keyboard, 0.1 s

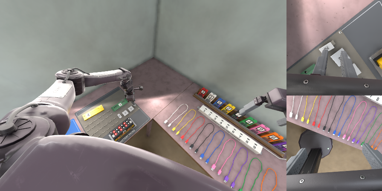R 429 353 155, 0 100 0, 94 0 -34, 110. L -79 727 453, 15 99 -7, -1 -7 -100, 24. Base. Head 20 54. Camera 1609, 0 82 58, 100 0 0

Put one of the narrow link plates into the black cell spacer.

L> f3 w3 e9 l2
